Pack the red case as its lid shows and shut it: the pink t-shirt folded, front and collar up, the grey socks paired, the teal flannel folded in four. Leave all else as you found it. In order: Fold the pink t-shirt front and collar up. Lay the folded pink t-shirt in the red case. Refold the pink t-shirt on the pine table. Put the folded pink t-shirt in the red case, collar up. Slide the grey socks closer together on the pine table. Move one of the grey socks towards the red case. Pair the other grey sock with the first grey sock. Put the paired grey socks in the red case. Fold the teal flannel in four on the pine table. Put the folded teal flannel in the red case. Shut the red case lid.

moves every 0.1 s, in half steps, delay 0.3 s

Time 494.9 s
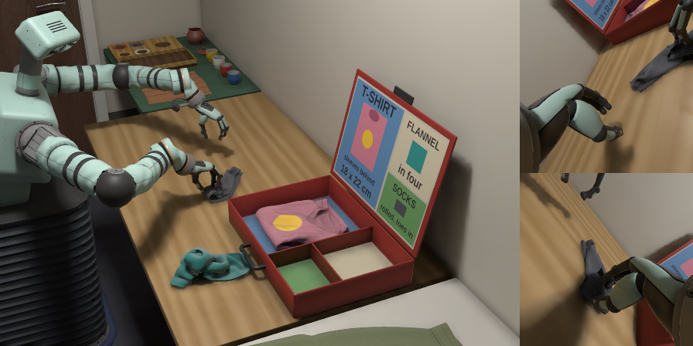C530 R455765682515598509584482551036t513515605i519560606m504565605e409711595 L456752737500600500401500516035t513484605i518437605m504437605e378721790

R499490502m500499500
R498490501499502504500
R498490501497502503500
R499490502497502503500
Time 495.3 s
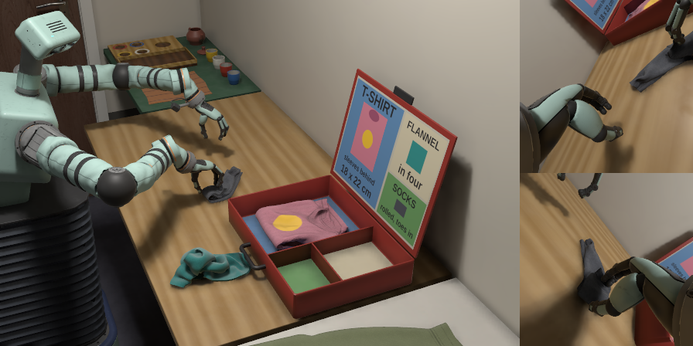C530 R456764682513599507586485549040t513513604i518565605m504566605e409710596 L456752737500600500401500516035t513484605i518437605m504437605e378721790

R499492502
R498494499498502501500
R498494499
hold
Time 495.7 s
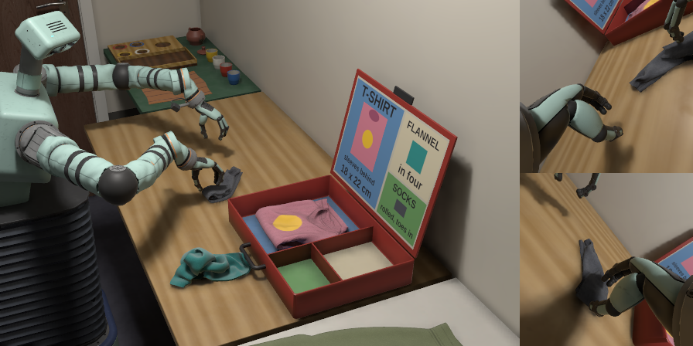C530 R456763682510599506587488548039t513513604i518565605m504565605e410710597 L456752737500600500401500516035t513484605i518437605m504437605e378721790

R498496501500500500500
hold
hold
hold
hold
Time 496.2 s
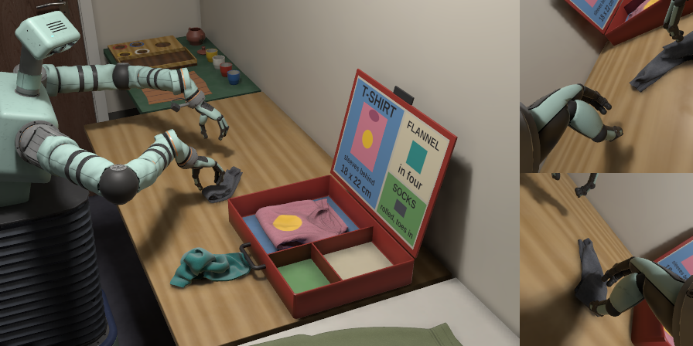C530 R456762682509599505587489548039t513513604i518565605m504565605e410710597 L456752737500600500401500516035t513484605i518437605m504437605e378721790

Rt500494500i499506500m500506500
R499496502t500489500i499511500m500511500
R501496502499500502500t500486500i500514500m500514500
R503498503i500509500
R503500503
R501500504
R501498504
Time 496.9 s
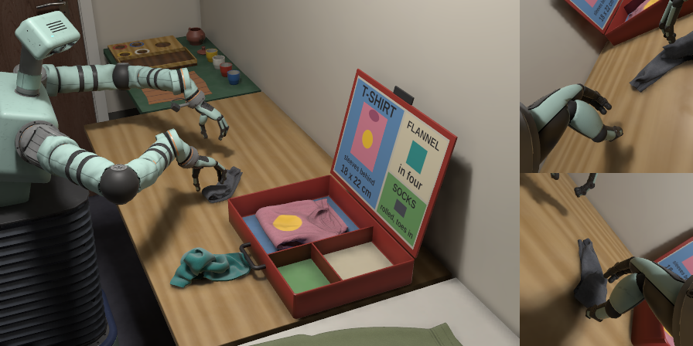C530 R457762682508600505587490548066t513500604i518579606m504579605e411710598 L456752737500600500401500516035t513484605i518437605m504437605e378721790

R503498503
R502500501498500501500
R499502502
R498504501500500500500
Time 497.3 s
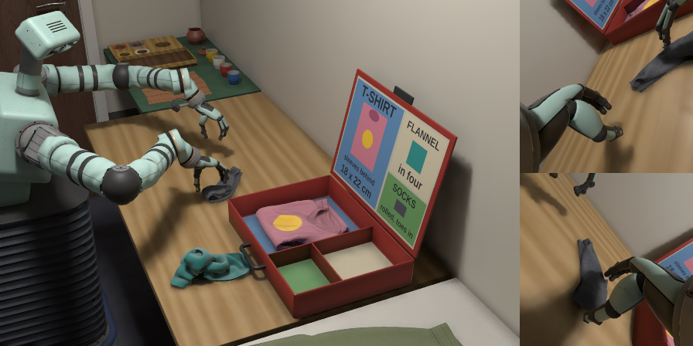C530 R458763683508600505587490548069t513498604i518580606m504580605e411711598 L456752737500600500401500516035t513484605i518437605m504437605e378721790

R498508501
R498514501
R498518501
R498518499
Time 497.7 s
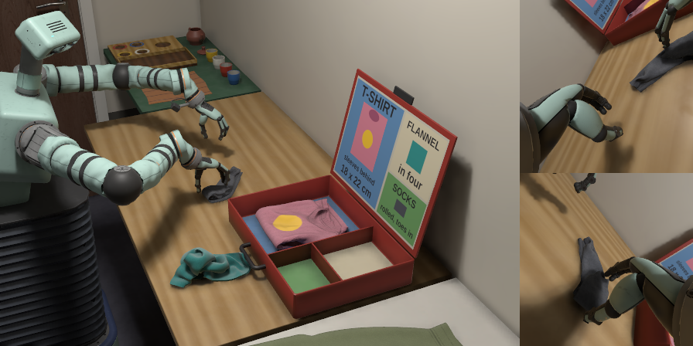C530 R458765683508600504587491548069t513498604i518580606m504580605e412712599 L456752737500600500401500516035t513484605i518437605m504437605e378721790

R496518499
R498512501
R498506501
R498502501
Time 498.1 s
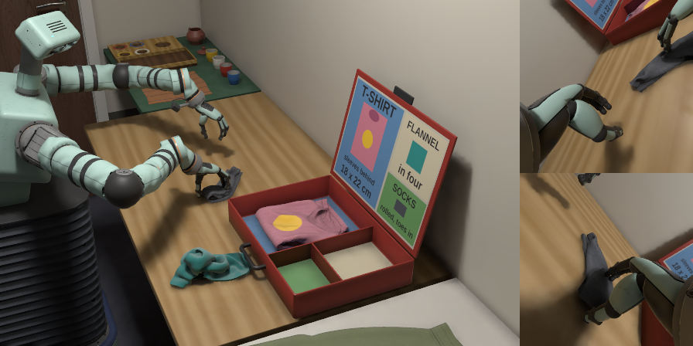C530 R458770683507600504587491548069t513498604i518580606m504580605e412715599 L456752737500600500401500516035t513484605i518437605m504437605e378721790

hold
hold
R494498498t500504500i500498500m500497500
R492498498t500509500i500493500m500491500
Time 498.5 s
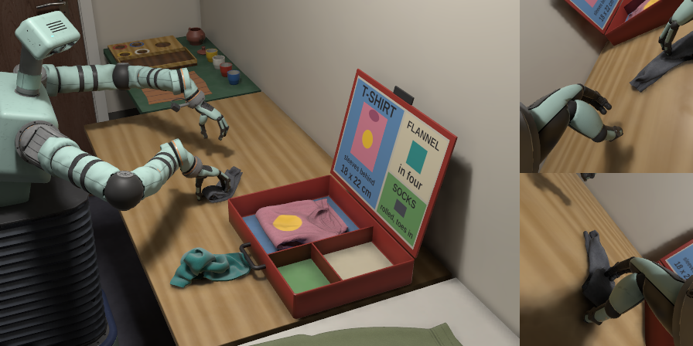C530 R458771683508600504587491548069t513498604i518580606m504580605e412715599 L456752737500600500401500516035t513484605i518437605m504437605e378721790

R492498498501500498500t500513500i500489500m500488500
R492498498t500513500i500489500m500488500
R492498498501500498500t500506500i500493500m500497500
R492498498t501515498i500491499m500495499
R491498496501500498500t502529493i500481497m500490498
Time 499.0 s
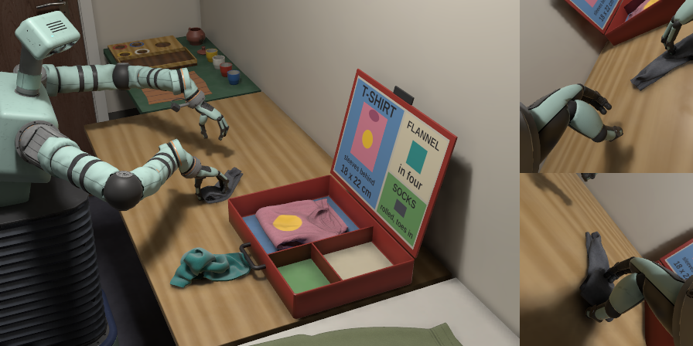C530 R457771682508600505587490548052t513507604i517572606m504571605e411715598 L456752737500600500401500516035t513484605i518437605m504437605e378721790

R491498496503500497500t504538485i500474493m500484496
R490498497t503527489m500486497
R492496498501500498500t501511497i499488497m500491499
R492496498501500496500t500503500i499492498m500495500
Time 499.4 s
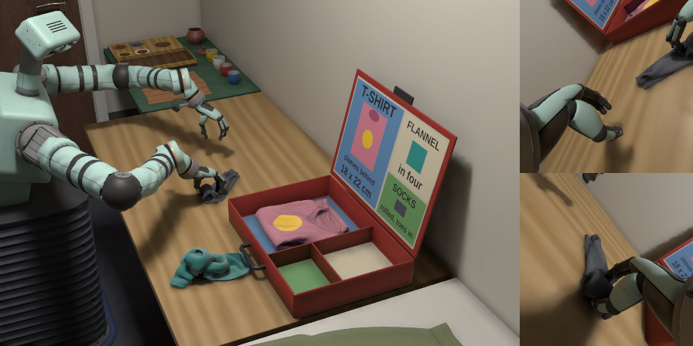C530 R456771681510599505587488547017t514530601i518557604m504561604e410715597 L456752737500600500401500516035t513484605i518437605m504437605e378721790

R492498498t499497502i499496500m500497501
R494498498t499492503i500500501m500499501
Rt499491503i500502501m500500501
Ri500501501
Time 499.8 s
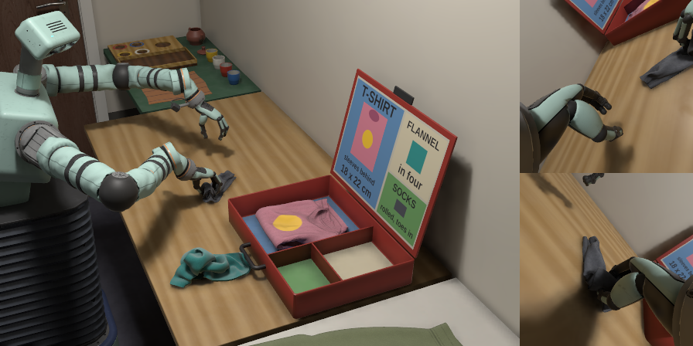C530 R454771681512599507587486547008t514534601i517555604m503555604e409714596 L456752737500600500401500516035t513484605i518437605m504437605e378721790

Rt500497501m500499500
hold
Rt500501500
hold
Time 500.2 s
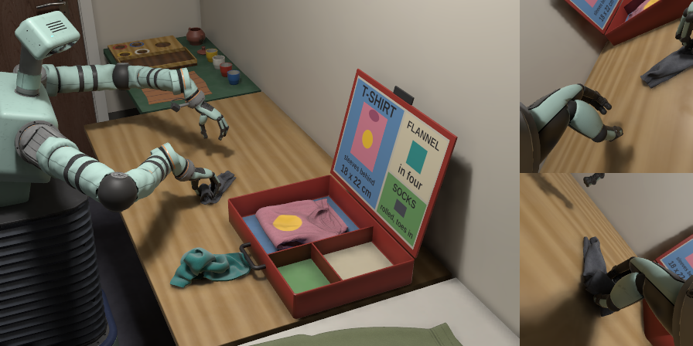C530 R454771681512599507587486547019t513524604i517555605m503555605e409714596 L456752737500600500401500516035t513484605i518437605m504437605e378721790

Rt500504499i500498499m500498500
Rt501515495i500490497m500494498
R498500499t503527488i500482493m500490496
Rt505533482i499478490m501487495
Ri499479490m501488495
hold
Rt504531482i497478490m500487495
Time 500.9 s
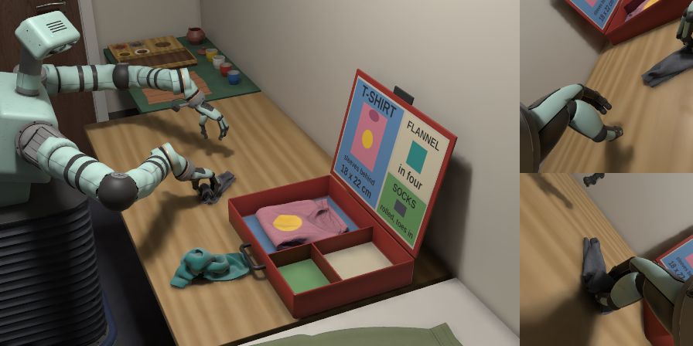C530 R454771681513599507587486547007t513532602i518551604m503552604e409714596 L456752737500600500401500516035t513484605i518437605m504437605e378721790

R498500501
hold
Rt504529484i498479490
R498500501500500500500t503527486i498481491m500488495
Rt503525488i498482493m500489496
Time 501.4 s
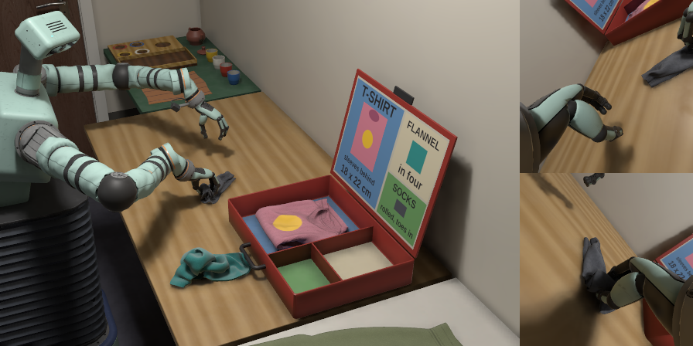C530 R454771681513599507587485547006t513532603i518551605m504551605e409714596 L456752737500600500401500516035t513484605i518437605m504437605e378721790

Rt503523489i499483493m500490496
Rt503522490i500484494
Rt502520492i500485495m501491497
Rt502517493i500487495m501492497
R499498502497498505500t502516494i500488496m501493497
R499494502493494513500t501514495i500490496
R499490502489492518500t501513496i500491497m500494498
R501486504487490519500t501513496i500492497e518484519
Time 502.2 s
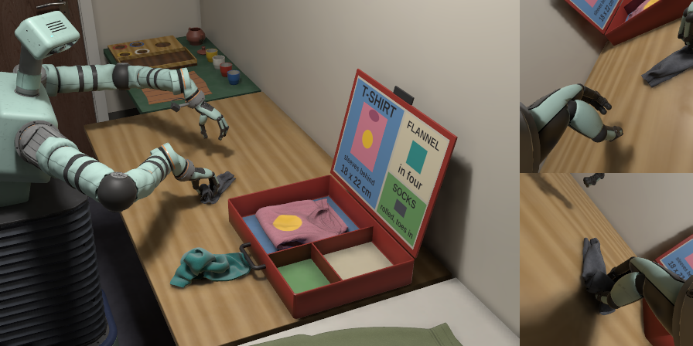C530 R454771681511599506587487548007t513531604i517550605m503550605e409714596 L456752737500600500401500516035t513484605i518437605m504437605e378721790

R501484504486490521500t501512496
R501484504486490521500t500509497i500494498m501496498
R500488506484488521500t500508498i499495499
R502488507482486522500t500508498
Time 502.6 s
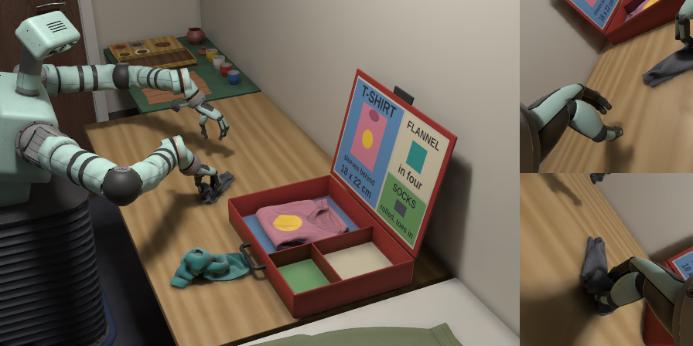C530 R454769681497600497584504554007t513530604i518550605m503549606e412711600 L456752737500600500401500516035t513484605i518437605m504437605e378721790

R502490507482486522500m500497499
R502492509482488522500t500508497i500496498
R502492509480488522500t499506498i500497499
R502492509480486522500t499505498
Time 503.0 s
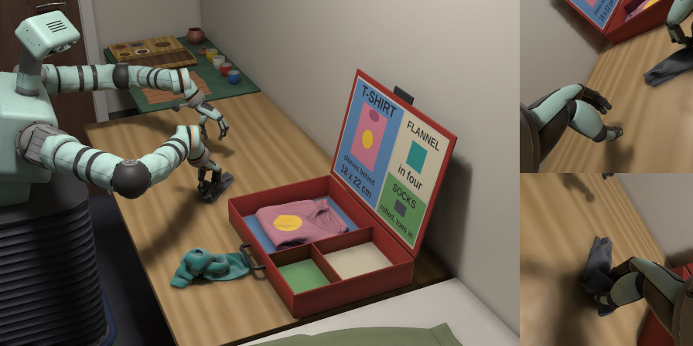C530 R455767682481597483576526560008t514529605i517550606m504549605e417710606 L456752737500600500401500516035t513484605i518437605m504437605e378721790

R502492509482486522500t500507498i500496499
R502494509480486522500t500509498i500495499m500497499
R502496509481488518500t500510497i500494498
R502498509481490516500
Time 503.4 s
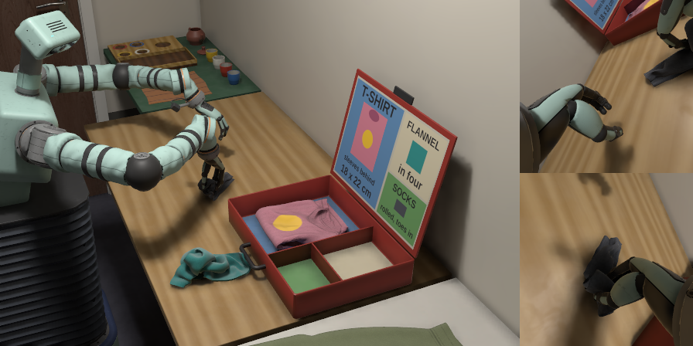C530 R455766683467588467563547562008t514529605i517550605m503549605e423711616 L456752737500600500401500516035t513484605i518437605m504437605e378721790

R500498508479490515500t499507498i500496499
R500498508478490513500t499506498i500497499
R501498511480490513500t499505498m500498499
R501498511479490515500t499504499i500498499
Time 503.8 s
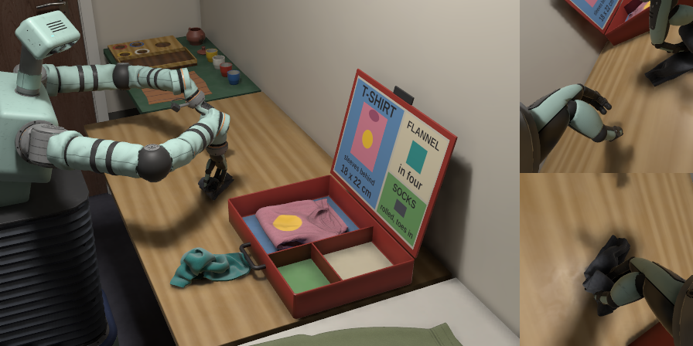C530 R456766684459577451550564559008t514529605i518550605m503549605e428711626 L456752737500600500401500516035t513484605i518437605m504437605e378721790

R500498506480490513500
R498498506482490512500t500508498i500496499m500497499
R498498506487492511500t500510497i500495499
R499498504487494509500t499508498i500496499
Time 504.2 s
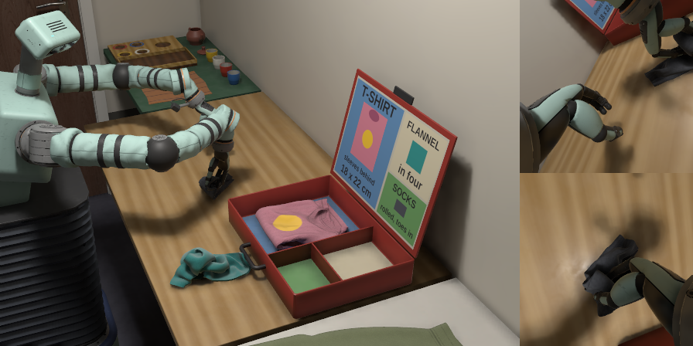C530 R457766685455563437538577551009t514528605i518550605m503549605e430710638 L456752737500600500401500516035t513484605i518437605m504437605e378721790

Rt499506498
Ri499497499m501498499
R496496499500500500500t499505499i499498500
Rt499504499
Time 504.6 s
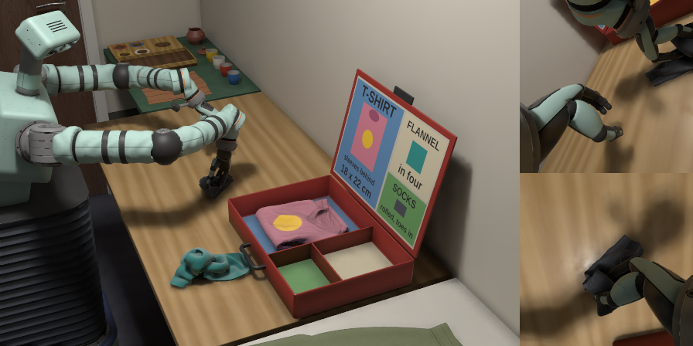C530 R457766686454554430530584545008t514529605i518550605m503549605e431710645 L456752737500600500401500516035t513484605i518437605m504437605e378721790

Ri500498499
Rm500498500
hold
Rt499504499
Rt499503499i500499500m500499499
R498498501
R499498504502498499500
R502498509505496495500t499504499i500498499
R503498511507496496500t499505499i500497499m500498499
R503498511507498496500t499506498i500496499m500497499
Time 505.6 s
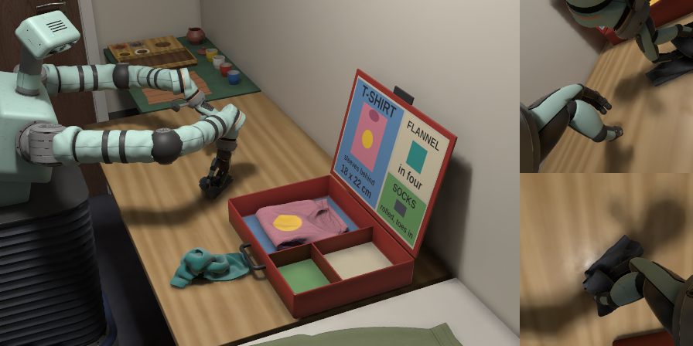C530 R457766686454555430530584546009t514528605i518551606m504549606e431711645 L456752737500600500401500516035t513484605i518437605m504437605e378721790

R501498511507498496500t500507498
R500496506505498495500
Rt499505499i500497499
hold
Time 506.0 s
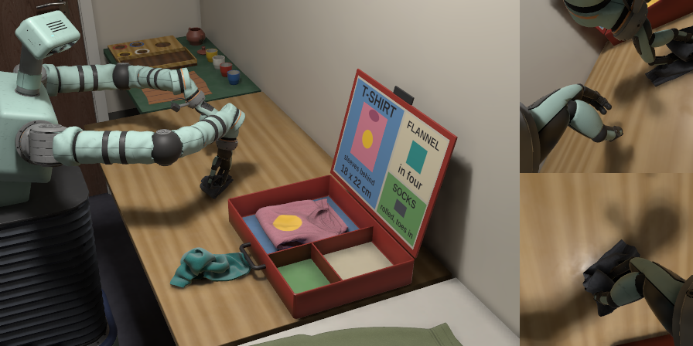C530 R458766688457560432532580551008t514529605i518550605m503549605e431712645 L456752737500600500401500516035t513484605i518437605m504437605e378721790

Rm500498499
Rt499504499
Ri500498500
hold
Rt499503499i500498499
Ri500498499
Rt499499500i500502500m500502500
R496496499t499490500i500510500m500511500
R495492497t499483500i500516500m500515500
R495490497t500484499i500515499m500516499
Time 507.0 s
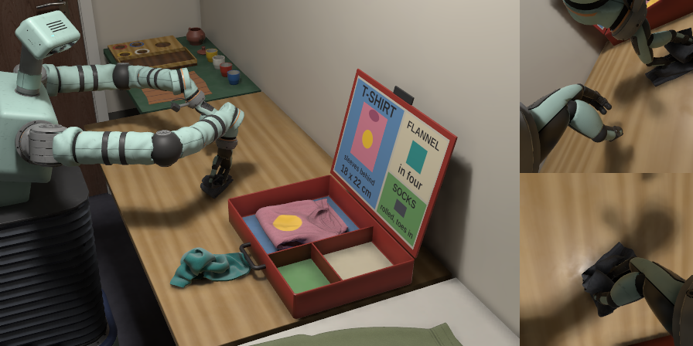C530 R459766689459561433532579552010t513528605i518551606m503550606e431712644 L456752737500600500401500516035t513484605i518437605m504437605e378721790

R495490497t500490499i500509500m500510500
R495490497
R495490497m500502500
hold
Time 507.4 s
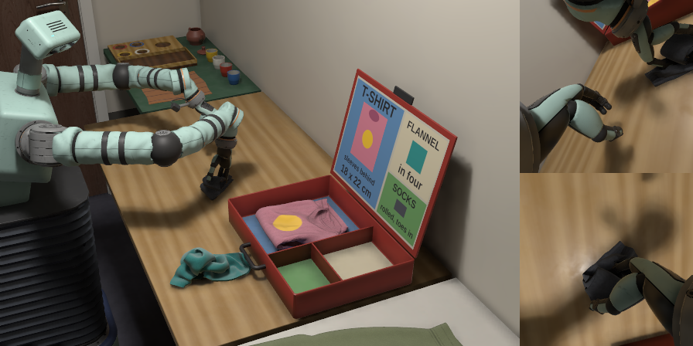C530 R458765688459562433532579552043t513512605i518567605m503567605e431711643 L456752737500600500401500516035t513484605i518437605m504437605e378721790

R499492502502498499500
R502492507505498497500
R505494514507500496500
R506496518507500496500
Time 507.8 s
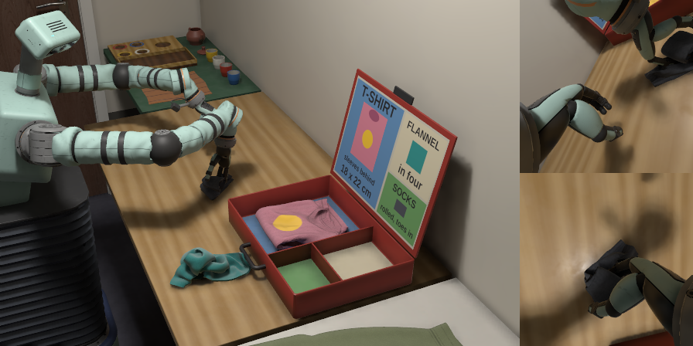C530 R458764688459562433532578553046t513510604i518568606m503568605e431710642 L456752737500600500401500516035t513484605i518437605m504437605e378721790

R507494520507498496500
R509494521505498495500
R506494518505500495500
R503494513507498496500
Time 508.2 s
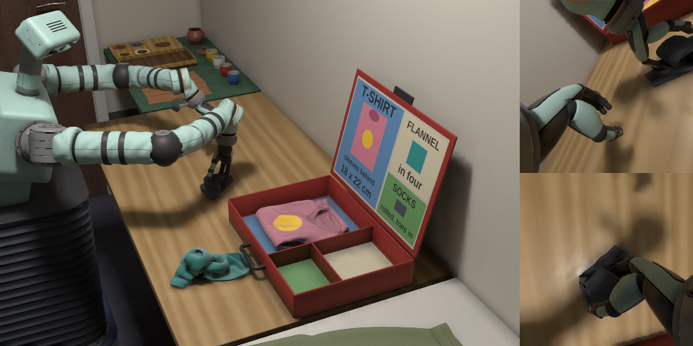C530 R460764691462567436534574558046t513510604i518568606m503569605e431711643 L456752737500600500401500516035t513484605i518437605m504437605e378721790

R501490504515498491500
R496484499524500486500
R495476497529500483500
R495472495529498483500
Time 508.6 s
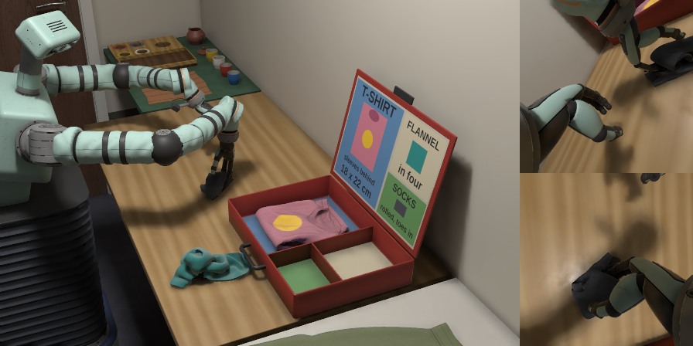C530 R462763694466573441537569563046t513510604i518568606m503569605e431711643 L456752737500600500401500516035t513484605i518437605m504437605e378721790

R495470495529498485500
R495472497531500485500
R495476497531500485500
R493482494529500483500
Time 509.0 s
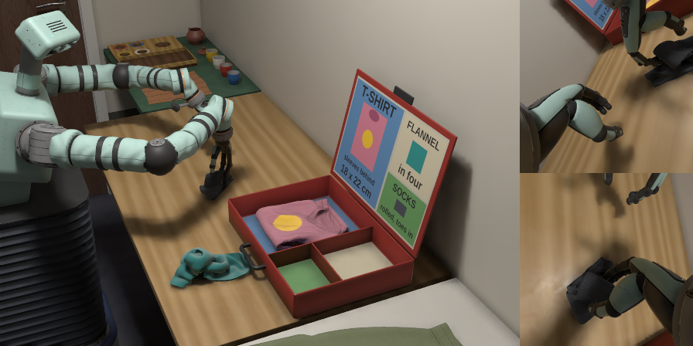C530 R461758694477588459544547576046t513510604i518568606m503569605e428711629 L456752737500600500401500516035t513484605i518437605m504437605e378721790

R494490492527500484500
R494494492526500486500
R492496492526500486500
R492500490527500484500
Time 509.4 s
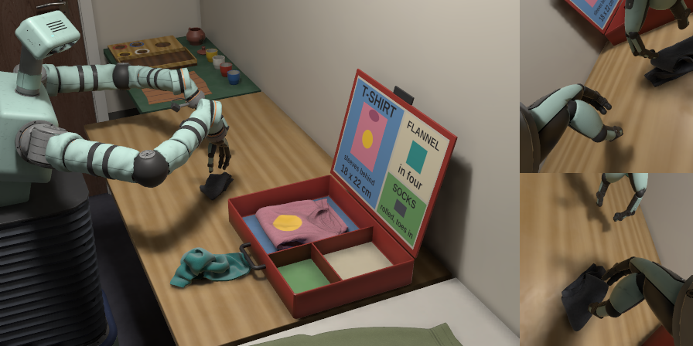C530 R461755694489597479548523585046t513510604i518568606m503569605e424713617 L456752737500600500401500516035t513484605i518437605m504437605e378721790

R492500490527500484500
R490500489526500486500
R490500489526500488500
R492500490524500488500
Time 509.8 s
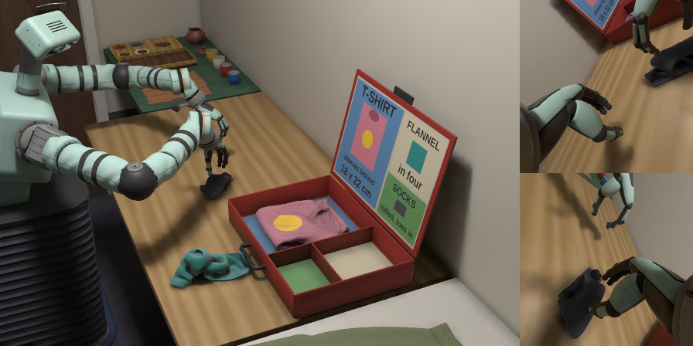C530 R460756692501600500549500587046t513510604i518568606m503569605e417715606 L456752737500600500401500516035t513484605i518437605m504437605e378721790

R494498492520500489500
R493498494517500490500
R495498497512500495500
hold
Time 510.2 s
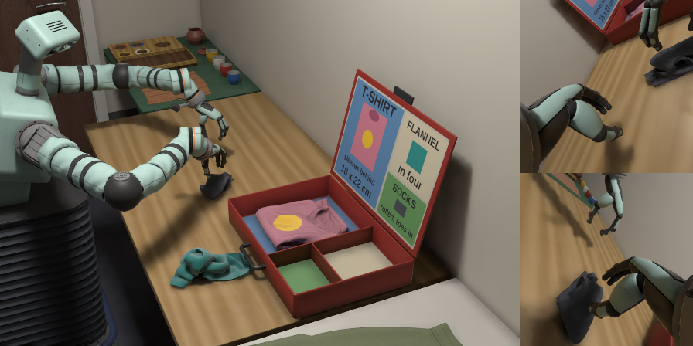C530 R459756690510598517548480585046t513510604i518568606m503569605e411716597 L456752737500600500401500516035t513484605i518437605m504437605e378721790

R498498501
hold
Rt500499500i500502500m500501500
R494500500498502501500t500494500i500506500m500506500
R490502497493504504500
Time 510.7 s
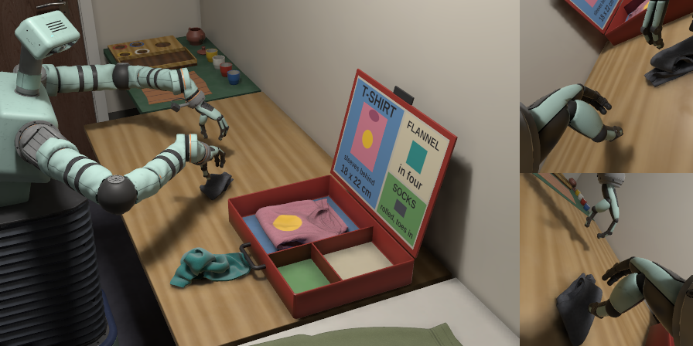C530 R459756690512597522547474584046t513510604i518568606m503569605e409716596 L456752737500600500401500516035t513484605i518437605m504437605e378721790

R485508496488506505500t500496500
R483512495488508507500
R485514496488508507500
R486514496486508507500
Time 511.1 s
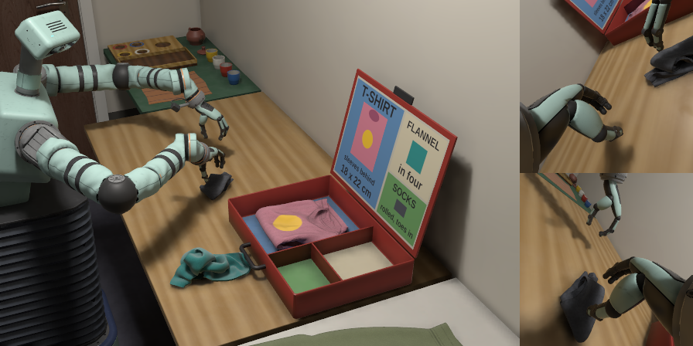C530 R458758689510598517551480584056t513505604i518574606m503574605e409716596 L456752737500600500401500516035t513484605i518437605m504437605e378721790

R492514500490506506500
R496516501
R496518501
R496520499
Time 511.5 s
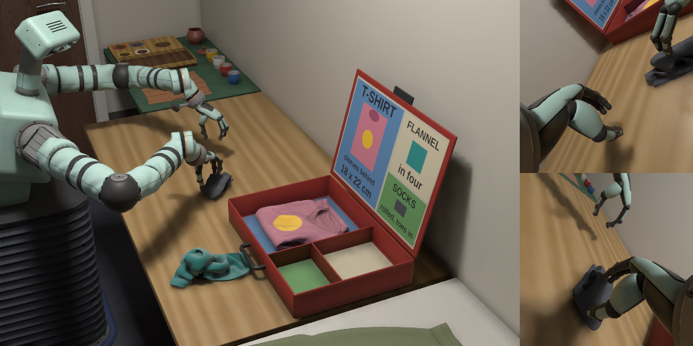C530 R455762688506599508556490582057t513505604i518574606m503574605e411716598 L456752737500600500401500516035t513484605i518437605m504437605e378721790

R498520499
R498518501
R498516501
R498514501
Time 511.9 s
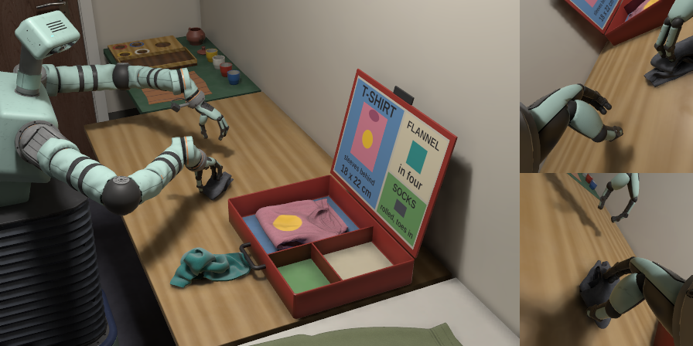C530 R455767688505600508556490582057t513505604i518574606m503574605e411719598 L456752737500600500401500516035t513484605i518437605m504437605e378721790

R498510499
R498508499
Rm500499500
hold
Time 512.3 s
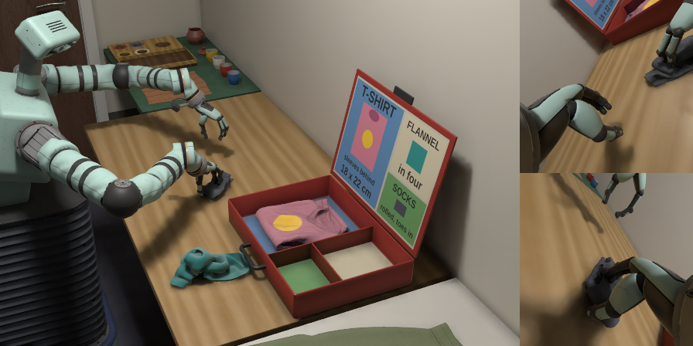C530 R455770688506599509556490582058t513505604i518575606m503575605e411721598 L456752737500600500401500516035t513484605i518437605m504437605e378721790

Ri499499499
hold
Ri499499500
Rt500502500i500496500m500498501
R498502501t500508500i500491500m500492500
R499502504t500512500i500487500m500488500
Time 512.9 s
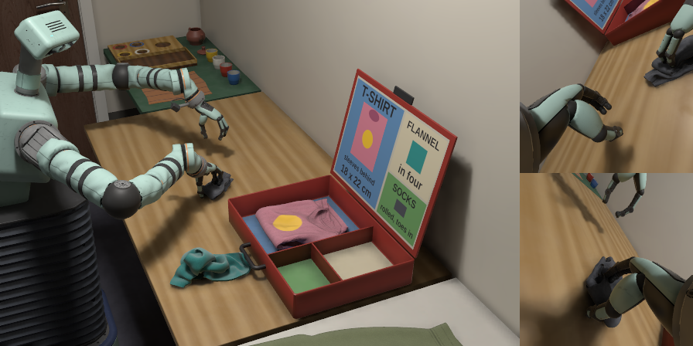C530 R455771688506599509556489582058t513504604i518575605m503575605e410721598 L456752737500600500401500516035t513484605i518437605m504437605e378721790

R501502504500500500500t500512500i500487500m500488500
R501504504t500511500i500488500m500488500
R499504504500500500500t500510500i500488500m500489500
R499504502500500500500t500510500i500489500m500489500
R501504502500500500500t500503499i500497499m500499500
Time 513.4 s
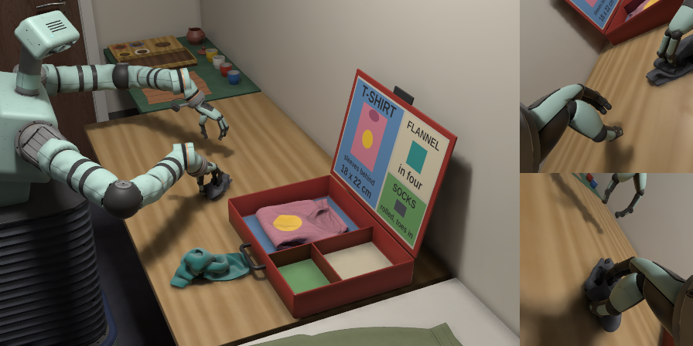C530 R456770689507599510556488582035t513516604i518564605m503564605e411722599 L456752737500600500401500516035t513484605i518437605m504437605e378721790

R501506504501500498500t502519494i499487496m501494498
R501506504502500499500t504532485i499478491m501488496
R501504504t505534482i499476490m501487496
R499504504502502499500t504526485
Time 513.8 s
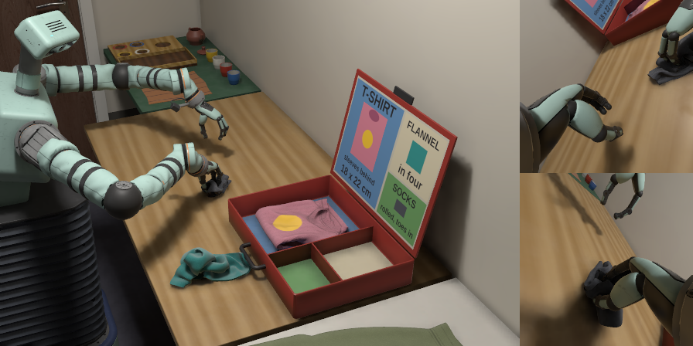C530 R457770690508599511556486582019t512524604i518556605m503556604e411723599 L456752737500600500401500516035t513484605i518437605m504437605e378721790

R499504504503500497500t504527484i499479490m500490496
R501504504503500497500t504526485i499479491
R503504505505500497500t504525487i499480492m500491497
R502504507507500498500t504522489i500482493
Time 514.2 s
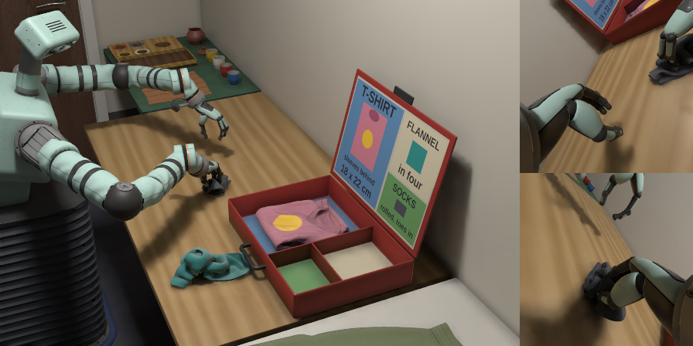C530 R457770691509599514556483581004t513534602i518550604m504551603e411724599 L456752737500600500401500516035t513484605i518437605m504437605e378721790

R500504506507500496500t503519491i500484494m500492498
R501504504505500495500t502515494i499487496m500494499
R499504502505500497500t501511496i500490497m500496499
R499504502t501508498i499492498m500497499
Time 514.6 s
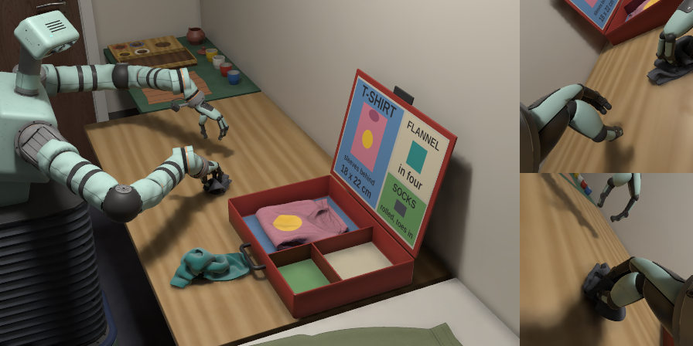C530 R458770692512598518555478581004t513533602i517550605m504550604e410725598 L456752737500600500401500516035t513484605i518437605m504437605e378721790

Rt500505499i500494499
Rt500504500i500496499m500498500
Rt500503500i500497499m500499500
Rt500501500i500499499
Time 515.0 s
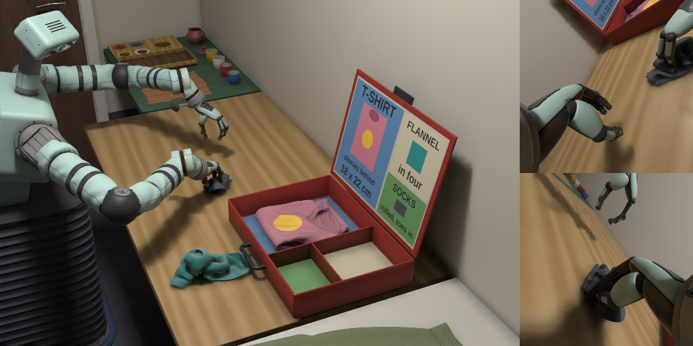C530 R458770693514597521554474580006t513531604i518549605m504550605e410726598 L456752737500600500401500516035t513484605i518437605m504437605e378721790

Rt500499500i500499500
hold
Rm500500501
hold
Rt500501500
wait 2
R499502502493500504500
R499498504488500507500
R499492504485500511500
R499486504482500512500
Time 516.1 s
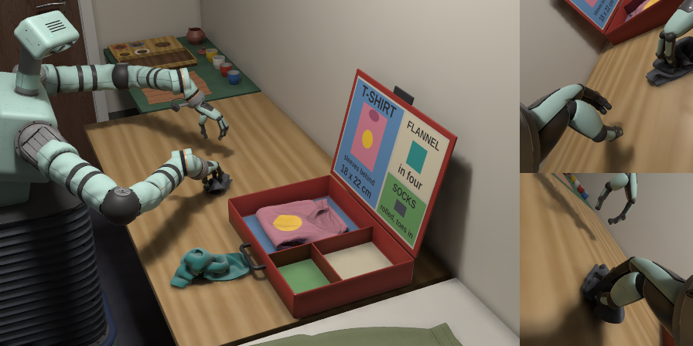C530 R458770693513597519555477580008t513529604i518549606m504550605e410725598 L456752737500600500401500516035t513484605i518437605m504437605e378721790

R501482504482500512500
R501482504482500512500
R498484506480500513500
R498486506478498513500
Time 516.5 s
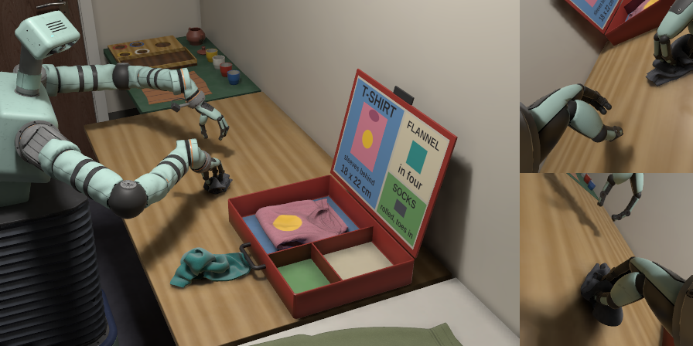C530 R459768693505600507556491582009t513529605i518549606m504550606e414722603 L456752737500600500401500516035t513484605i518437605m504437605e378721790

R500488506478498513500
R502488507478498515500
R502488507478498515500
R502490509478498515500
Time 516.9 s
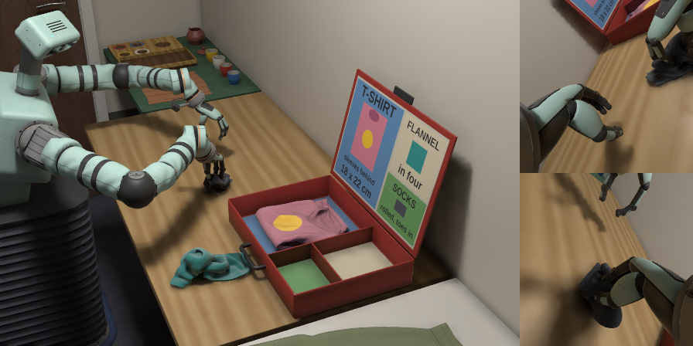C530 R459766693495600492555510583008t513529605i518549606m504550606e420719610 L456752737500600500401500516035t513484605i518437605m504437605e378721790

R502492509478498513500
R502492509478498513500
R502492507478498513500
R502494507478498513500
